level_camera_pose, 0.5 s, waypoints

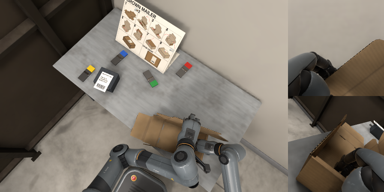R 316 997 16, 0 100 0, -94 0 34, 47, tips 17 18 124, 27 81 125, 6 81 125, -15 76 121. L 207 747 102, 10 96 26, -35 28 -89, 40, tips 17 -18 123, 26 -75 124, 6 -75 124, -13 -41 67. Base. Camera 1827, 1 95 31, 100 -1 0
R579749254500600500406500534047t500500500i500500500m500500500r500500500 L552687275510596526465528411040t500500500i500500500m500500500r500500500 B500500500

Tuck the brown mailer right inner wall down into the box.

R581750253500600500406500534040t500507500m500500499r500502500 L552687275510596526465528411039t500499500m500501500r500501500
